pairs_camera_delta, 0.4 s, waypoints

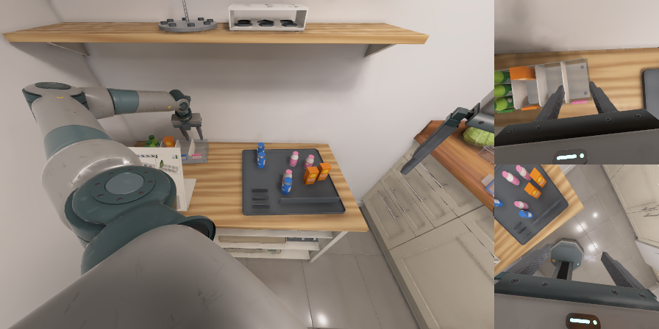R 389 43 314, 0 68 73, 71 52 -48, 128. L -289 -149 908, -3 43 90, 100 -7 6, 62. Base. Head 45 47. Camera 716, 0 -68 -73

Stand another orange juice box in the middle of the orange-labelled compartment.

R: position x=+0 y=+0 z=+0 rotation rx=+0.1 ry=+0.0 rz=+0.0 | L: position x=+164 y=+38 z=-35 rotation rx=-2.2 ry=-0.4 rz=-0.6 grip=+2 | base forward=+0 left=+0 turn_left=+0.0 | head pan=-0.2 tilt=+0.0
